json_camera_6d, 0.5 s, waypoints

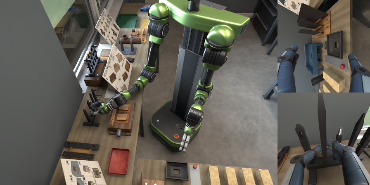R -351 121 1322, -91 5 42, 22 -78 58, 6, tips 0 -11 144, 12 11 146, -12 12 147. L 281 351 1146, -34 94 -3, 23 11 97, 126, tips 0 75 145, 12 -74 147, -12 -74 147. Base. Camera 1214, -6 -64 -77
{"right": {"position": [-0.351, 0.121, 1.322], "rotation": [-0.356, -0.619, -0.700, 0.224, -0.783, 0.580], "gripper": 0.006, "thumb": [0.000, -0.011, 0.144], "index": [0.012, 0.011, 0.146], "middle": [-0.012, 0.012, 0.147]}, "left": {"position": [0.281, 0.351, 1.146], "rotation": [-0.911, -0.325, 0.253, 0.229, 0.109, 0.967], "gripper": 0.126, "thumb": [0.000, 0.075, 0.145], "index": [0.012, -0.074, 0.147], "middle": [-0.012, -0.074, 0.147]}, "base": [0.000, 0.000, 0.000]}

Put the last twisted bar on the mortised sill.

{"right": {"position": [-0.370, 0.126, 1.331], "rotation": [-0.371, -0.616, -0.695, 0.227, -0.785, 0.576], "gripper": 0.000, "thumb": [0.000, 0.015, 0.130], "index": [0.012, -0.017, 0.130], "middle": [-0.012, -0.017, 0.130]}, "left": {"position": [0.281, 0.351, 1.146], "rotation": [-0.911, -0.325, 0.253, 0.229, 0.109, 0.967], "gripper": 0.126, "thumb": [0.000, 0.075, 0.145], "index": [0.012, -0.074, 0.147], "middle": [-0.012, -0.074, 0.147]}, "base": [0.000, 0.000, 0.000]}
